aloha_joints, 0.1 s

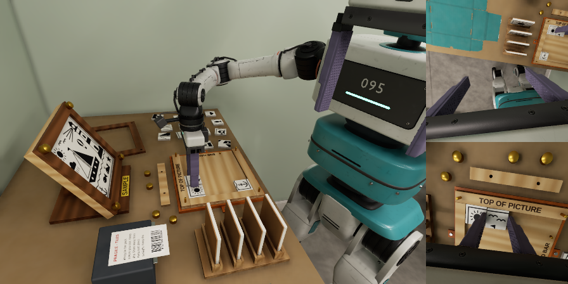R joints 59 57 -63 108 78 -91 64, 437 -264 891, 2 9 -100, -30 -95 -10, 48. L joints 144 27 -104 95 138 -98 65, 358 105 1237, 0 0 -100, 0 -100 0, 128. Torso joints 385. Base. Camera 708 259 1391, -46 -71 -53, -85 52 5
[2.511, 0.478, -1.823, 1.658, 2.406, -1.719, 1.138, 1.00, 1.033, 0.996, -1.095, 1.890, 1.357, -1.587, 1.116, 0.37, 0.385, 0.000, 0.000, 0.000]

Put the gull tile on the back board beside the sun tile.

[2.511, 0.478, -1.823, 1.658, 2.406, -1.719, 1.138, 1.00, 1.034, 0.997, -1.095, 1.890, 1.355, -1.586, 1.118, 0.49, 0.385, 0.000, 0.000, 0.000]
